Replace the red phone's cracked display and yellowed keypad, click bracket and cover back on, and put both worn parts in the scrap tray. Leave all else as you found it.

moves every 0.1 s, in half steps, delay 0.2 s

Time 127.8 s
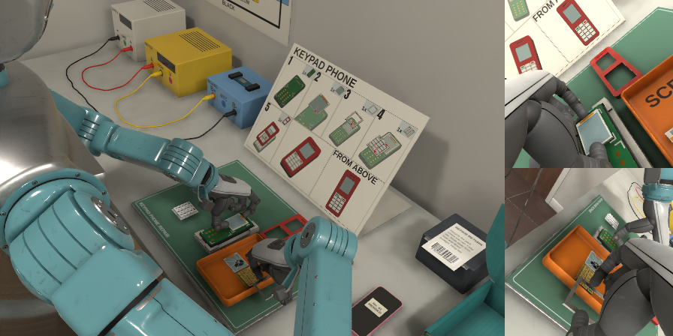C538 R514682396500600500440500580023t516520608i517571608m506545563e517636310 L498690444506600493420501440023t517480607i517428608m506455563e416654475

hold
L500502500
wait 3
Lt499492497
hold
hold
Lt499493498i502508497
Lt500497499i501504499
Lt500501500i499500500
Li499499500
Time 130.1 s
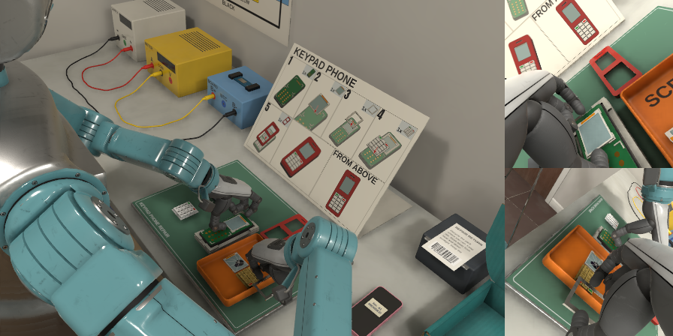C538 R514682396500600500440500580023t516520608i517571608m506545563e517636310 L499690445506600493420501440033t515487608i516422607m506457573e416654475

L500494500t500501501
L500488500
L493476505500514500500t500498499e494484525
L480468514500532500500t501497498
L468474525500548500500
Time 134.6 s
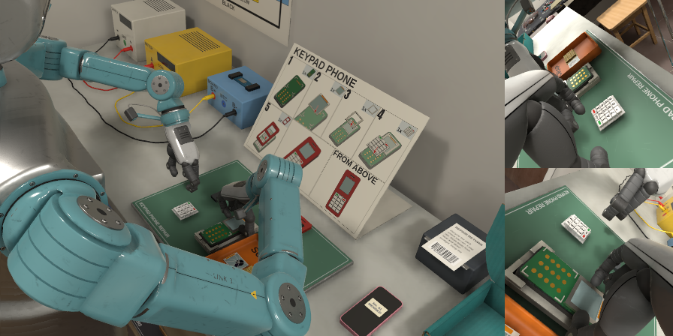C538 R498690444498600497440502580023t517520606i517571607m506545563e512647358 L467682467493600494440501580031t516485607i516422607m506456574e389626505

R500496498
R500496500
hold
R500498500
hold
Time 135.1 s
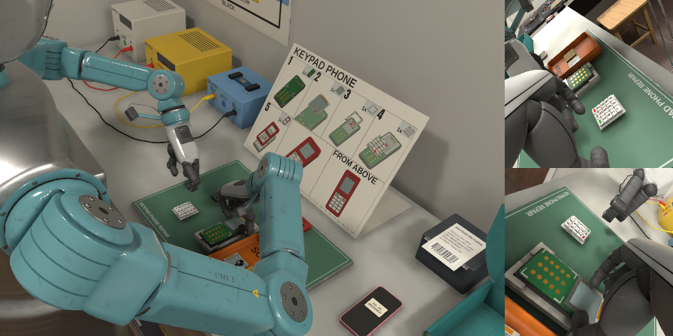C538 R498689444498600496440502580023t517520607i517571608m506545563e513647358 L467682467493600494440501580031t516485607i516422607m506456574e389626505

hold
R500502500t501515495i502486494 L505508479503500497500t500501501i500499502
Rt500505499i501495499 L510514455508500494500e511506498
Rt500499500i500501500 L511520443508500492500i500500501
Rt500498500 L512522447506500491500
R500498500t500497500i500503500 L508526467504500493500
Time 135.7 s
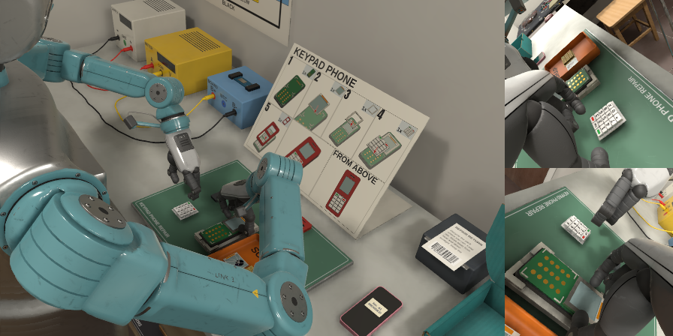C538 R498690444498600496440502580023t516520607i517571608m506545563e513647358 L469685460497600498440500580032t516485608i516421609m506456574e391627504

R500496500t499496500i499506500m500499502 L501526488
R500490500t498491506i498510504m500499506 L498516500
R508484500t499489512i499513511
R555476502502500498500t499493509m500500506
R604474501505500497500m500500506
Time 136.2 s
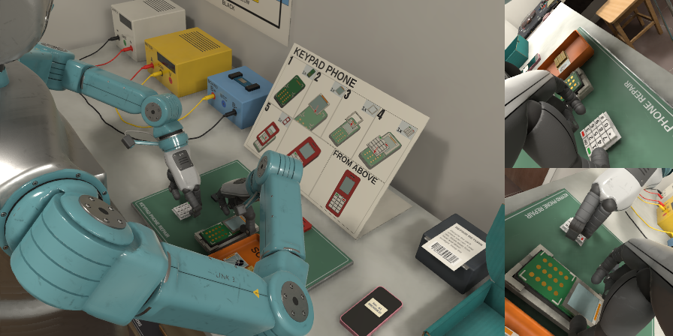C538 R498688444498600496440502580037t515511613i515582613m506544568e513646358 L470690456500600500440500580032t516485608i516421609m506456574e392630503

R627494500505500497500t500499501i500500501 L502500500
R621516501505500497500m500500503
R573528502
R524528501m500500501
R502520500
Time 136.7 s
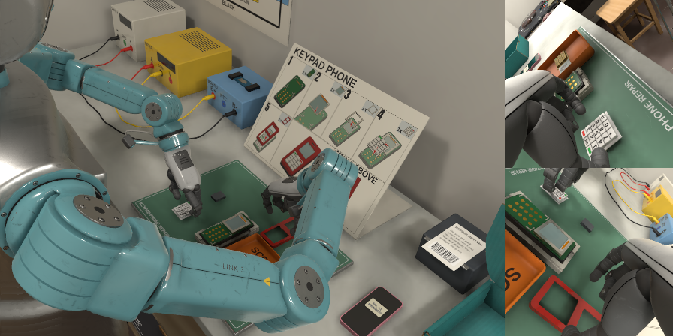C538 R526688444500600500440500580043t515507618i515586619m506544574e518639361 L470690456500600500440500580032t516485608i516421609m506456574e392630503

hold
hold
hold
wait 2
R498500500
hold
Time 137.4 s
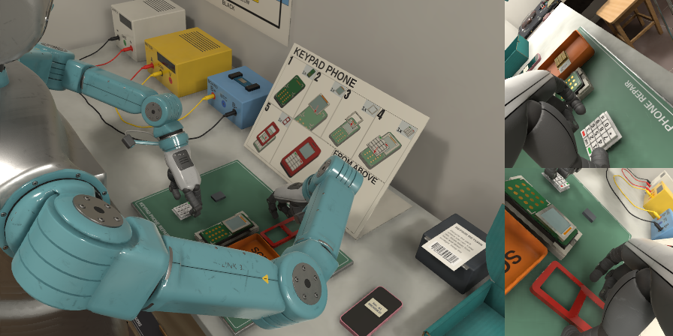C538 R526690444500600500440501580043t515507618i515586619m506544574e517640361 L470689456500600500440500580032t516485608i516421609m506456574e392630503

hold
hold
R502508500502502500500t500505493i500495493 L500508500502500502500t500495498i500505499
R502516498 L500516500
R502518498500502502500t500505492i500496492 L500516500
R500514500t501504494i501496494 L500514502t501495500i501505500
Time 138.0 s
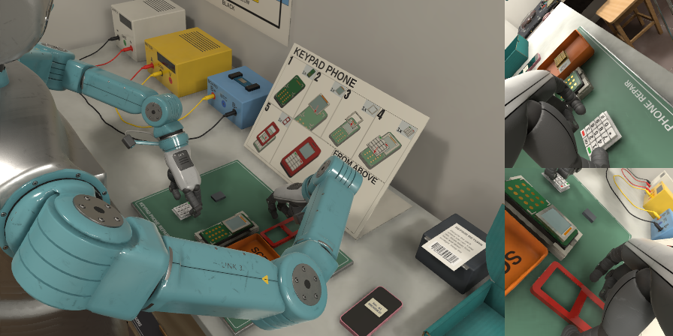C538 R526691444500600500440500580038t515510615i515582615m506544574e517641361 L470691456499600500440499580028t516483607i516424608m506456574e393631502

R498508502500500500500t501504495i501496496 Li501505500
Rt501504497i501495498 L500504500i501505500
R500502500t500505498i500496499 Li501505500
Rt500505500i500495500 Lt500501500i500501500
Rt500501500i500499500 L500502500t499500499i500503499m500500499
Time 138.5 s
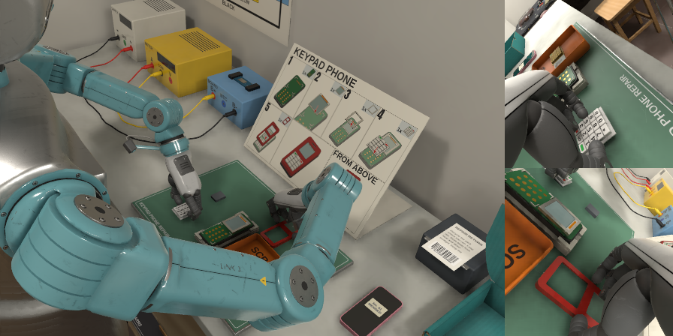C538 R526694444500600500441500581028t516517607i516576608m506544574e516641361 L470693456499600500440499580019t517478607i517430608m506456574e393632502

R500502500t500504499i500496499m500500499 Lm500500497
Rm500500497 Lt500496499i501504499
R500500500 L500498500m500500497
R500492500t500504499i501495499m500500497 L500492500m500500498
R500482500t500505499i501494499m500500497 L500484500i500505499m500500498
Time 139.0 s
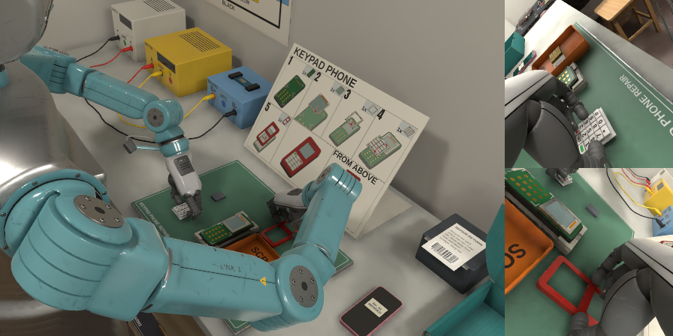C538 R526694444500600500441500581027t516518607i516576608m506544572e516641361 L470693456499600500440499580018t517477607i518432608m506456571e393632502

R500468500e512484494 L500472500i500506498m500500498
R499460496t501506499i501493498m500500497 L505464495t500496498m500500498
R495460466 L537466463498502502500
R488470434498500502500t500508498i501492497m500500497 L570474428497502503500t500495498i501507497m500500498
R485482402497500503500 L588488409497500503500
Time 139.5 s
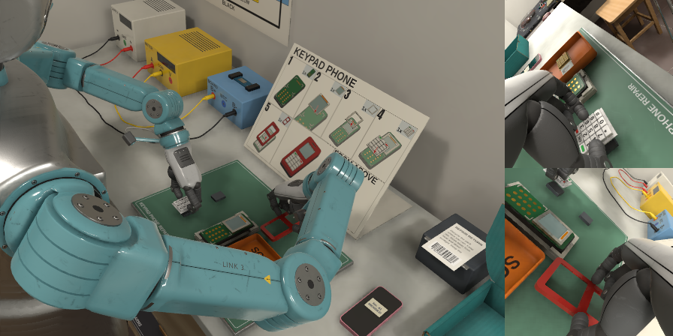C538 R525686441500600500441500581027t516518607i516575608m506544568e519639357 L473686453499600500440500580018t517477607i517432608m506456568e397630502

R481486387497498505500t500509498i501491497m500500497 L581506414497500503500t500494497i501509496m500500497
R481486393 L549516446498500502500e562514469
R484488416497500503500 L517520481t500492497i502510496m500499498
R490492453i502490497m500501498 L500514500
hold
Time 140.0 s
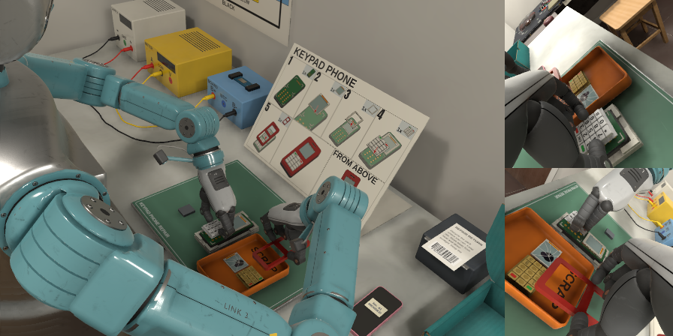C538 R521681415498600498441500580027t516518607i516575608m506544564e521641331 L489687436496600498441499580018t517477607i517432608m507456565e417635494

Lm500499498
hold
L500500500
hold
L502502500502498500500
L502502498505496503500
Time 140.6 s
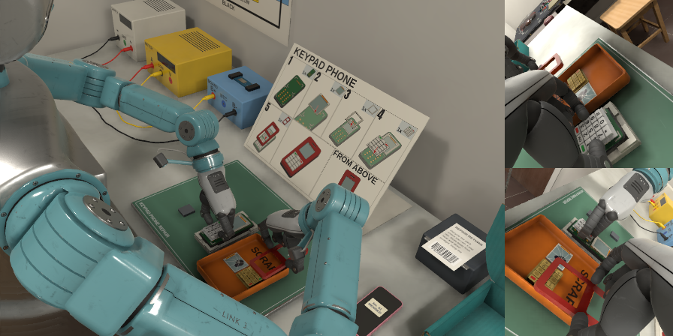C538 R520681413497600497441500580027t516518607i517575608m506545563e521640329 L489688436497600498440500580019t517477607i518432608m506455562e416635494

L502504498505496505500
L502504500
L500506502
L500508500
L500508500
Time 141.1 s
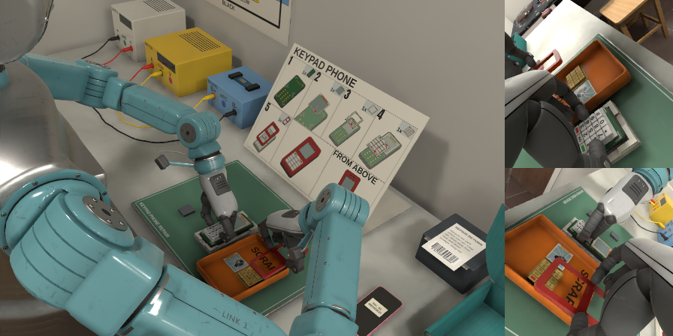C538 R520681413497600497441500580027t516518607i517575608m506545563e521640329 L489689436494600500439496579019t517477607i518432608m506455562e418635493

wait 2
Lt500496498i501505498
Lt500500501i500501500
Lt500501500i500499500
Lt500502500i500498500
Lt500503500i500497500
L500500500t499504500i499497500
Lt499504500i499492500m500501504
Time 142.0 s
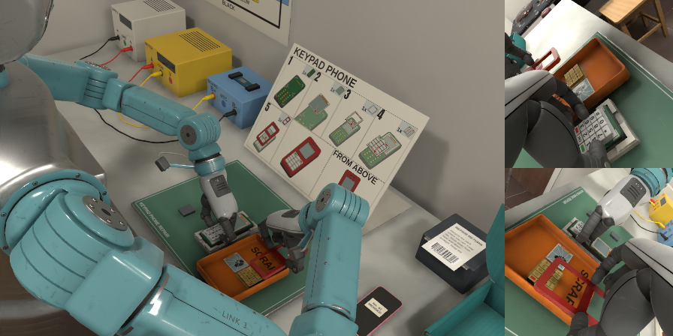C538 R520681413497600497441500580027t516518607i517575608m506545563e521640329 L489690436494600500439496579021t517479607i518430608m506455562e418635493

Lt499502499i499494499m500502507
Li499497499m500501508
Lm500501507
Lm500500505
hold
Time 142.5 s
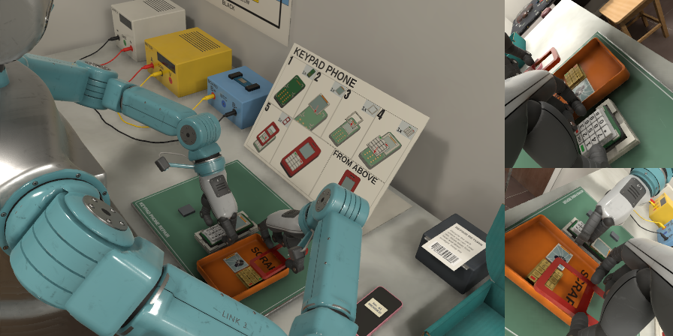C538 R520681413497600497441500580027t516518607i517575608m506545563e521640329 L489690436494600500439496579027t516482607i516424607m506456571e418635493

L500498500
Lm500500501
L500494500
L500488500
R490502510 L489480512
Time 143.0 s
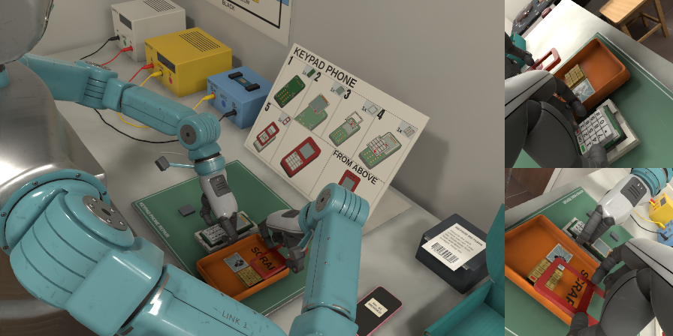C538 R520681413497600497441500580027t516518607i517575608m506545563e521640329 L489689436494600500439496579027t516482606i516424607m506457574e418635493

R471504530 L470472532
R449506552 L451476554
R433506569 L437488570
R427508576 L429496576
R425508575500498500500 L429496578
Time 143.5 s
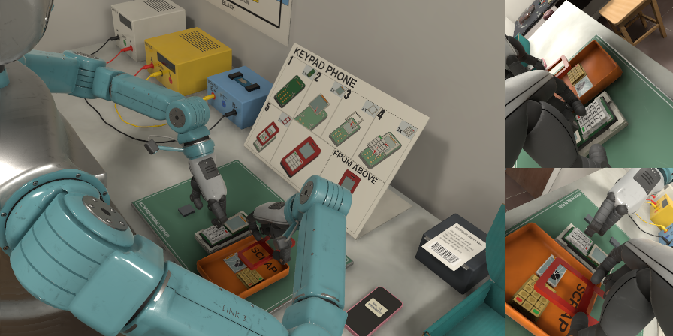C538 R510682423497600497441500580027t516518607i517575608m506545563e519643338 L480684447495600500439496579027t516482606i516424607m506457574e406631500

R431508568 L434496573
R442508559 L445494561
R462510541 L462494541
R483516519 L483496519
R497516503
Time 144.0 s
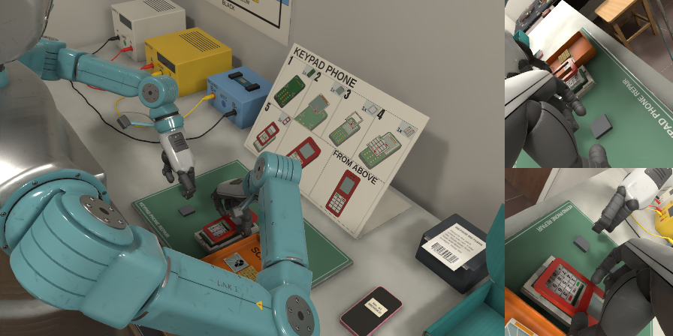C538 R494685441497600497440501580027t516518607i517575608m506545563e514647354 L463682464495600500439497579027t516482606i516424607m506457574e386625505

Rt501510497 L502500500
hold
hold
R502502500499502504500
R502504500498502508500
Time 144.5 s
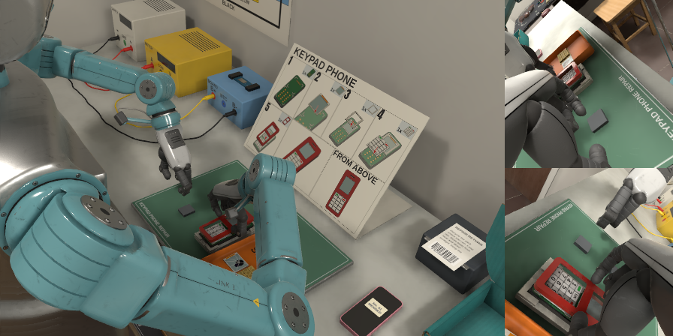C538 R494687441497600497440500580027t517518607i517575608m506545563e513648354 L463682464494600500439496579027t516482606i516424607m506457574e386625505

R500506500498500508500
R500510500
R500512500
R500510500
hold
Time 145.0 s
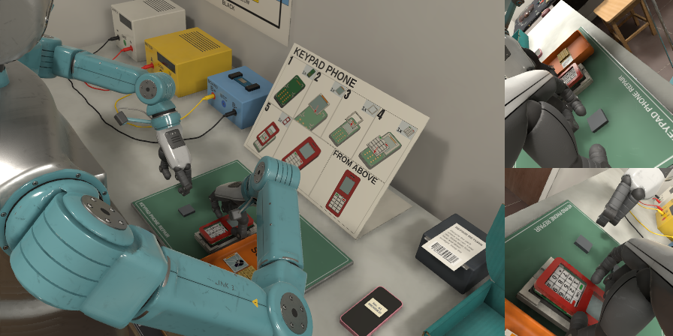C538 R494689441492600496440498580027t517518607i517576608m506545563e512649354 L463682464494600500439496579027t516482606i516424607m506457574e386625505

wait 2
R500500500
R500496498
hold
R502500498
R502504500
R502508500
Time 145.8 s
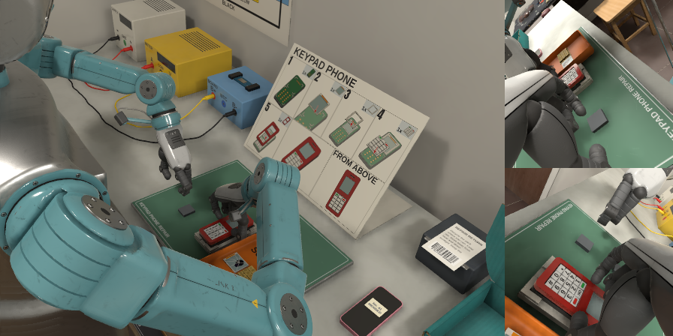C538 R494689440492600496440499580027t517518607i517576608m506545563e512649354 L463682464494600500439496579027t516482606i516424607m506457574e386625505

R500506500
hold
hold
R500512500t500514496i501485494
R500520500t500518495i502482493
R500526498t501518495i503481493
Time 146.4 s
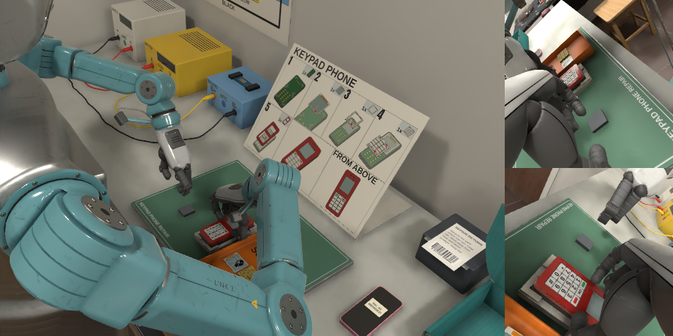C538 R494689441492600497440498580027t517518607i517576608m506545563e512649354 L463682464494600500439496579027t516482606i516424607m506457574e386625505

R500532498498500500500
R500534498
R500534498
hold
hold
R499520496
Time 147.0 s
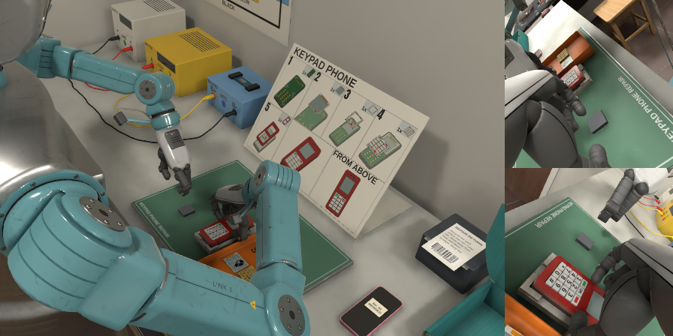C538 R494690441493600498440498580027t518518606i518576607m506545563e512649354 L463682464494600500439496579027t516482606i516424607m506457574e386625505

R499508496
R498502498
R500498498
hold
hold
hold
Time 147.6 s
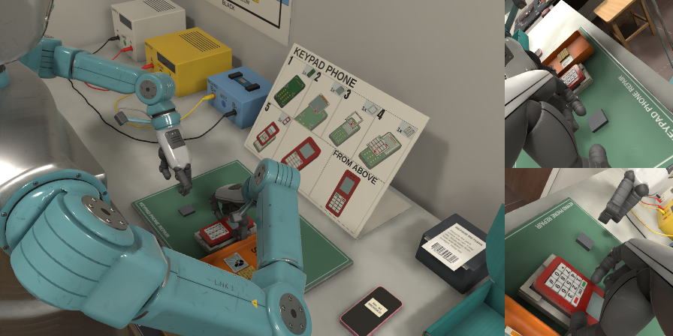C538 R494689441493600496440499580027t517518608i517575608m506545563e512649354 L463682464494600500439496579027t516482606i516424607m506457574e386625506

R500500498
Rt500515496i501486495 L500498500t500503501i500497501
R500502498t500505499i500495499 L496490499t499508508i499492509
Rt500499500i500501500 L494478501t499511514i499487516e495482505
Rt500498500 L491468504t499510515i499490514
Rt499497501i500502500 L488462506t500506509
Rt500496502i500503500 L486460507
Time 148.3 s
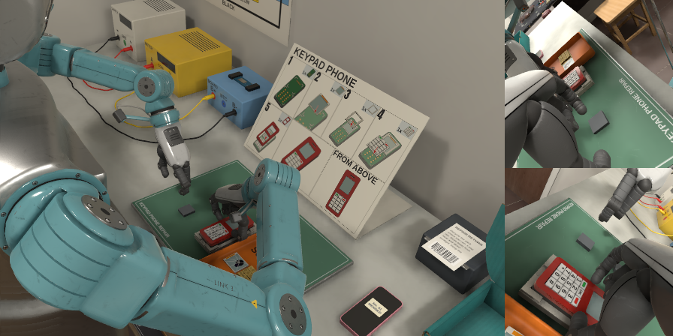C538 R494689440493600496440499580028t517518608i517576608m506545563e512648354 L462678465494600500439496579044t515493620i515411622m506457574e385622506

R500498500t499494506i499507506m500500502 L483458511t500501500
R500488502t499491511i499513514m500499506 L477464511
R500476502t499491513i499508514m500498507 L471470512t500501500
R500466500m500499507 L466478515
R501460496i500500503m500500506 L463488516
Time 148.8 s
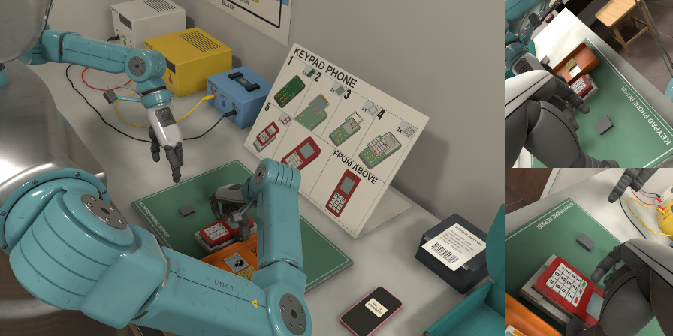C538 R494687440493600496440499580044t516507619i516589621m506544568e513648354 L457668467495600500439496579047t515495623i515411624m506457574e379616508

R507452479 L468496515
R514446456t499499500i499501500 L475498513
R523442425m500500501 L484500507
R530442402t500499500
R536456387
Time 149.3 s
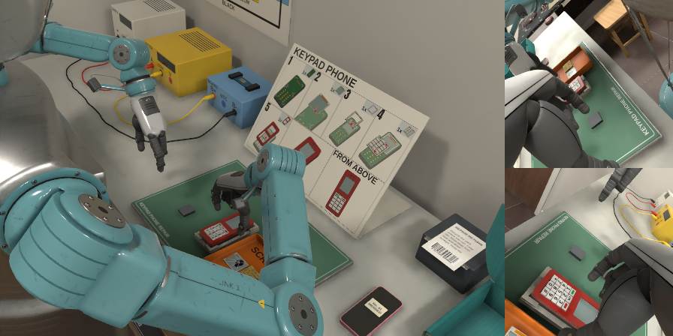C538 R496675434493600496440499580047t515505623i515589624m506544574e518644346 L449666471495600500439496579047t515496623i515411624m506457574e370612507

R539470382e516466383
R540484378
R540492380
R532498396
R524500421
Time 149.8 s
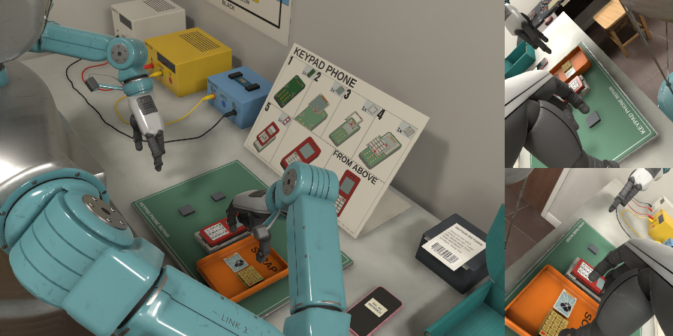C538 R506666403493600497440498580047t515504623i515589624m506543574e520635315 L449666471494600500439496579047t515496623i515411624m506457574e370612507

R514502458
R505502485
hold
hold
hold
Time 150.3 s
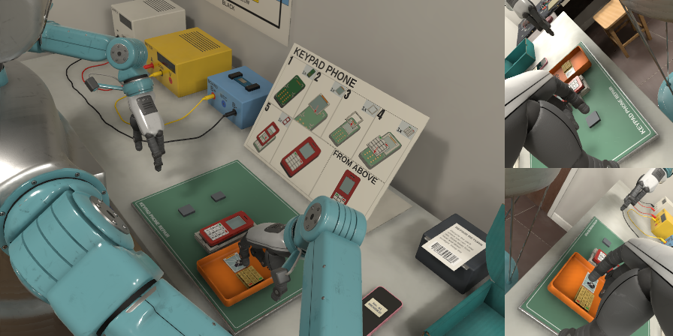C538 R510666389493600496440498580047t515504623i515589624m506543574e518630304 L449666471494600500439496579047t515496623i515411624m506457574e370612507

hold
hold
hold
hold
hold
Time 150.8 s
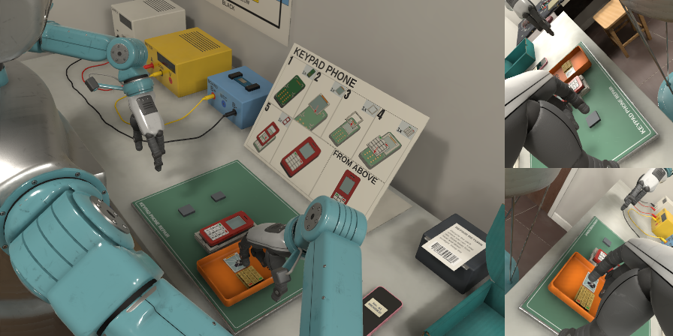C538 R510666389493600496440499580047t515504623i515589624m506543574e518630304 L449666471494600500439496579047t515496623i515411624m506457574e370612507

hold
hold
hold
hold
hold
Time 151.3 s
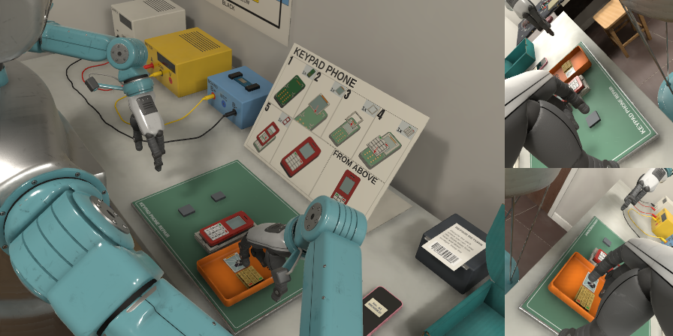C538 R510666389493600496440499580047t515504623i515589624m506543574e518630304 L449666471494600500439496579047t515496623i515411624m506457574e370612507

done
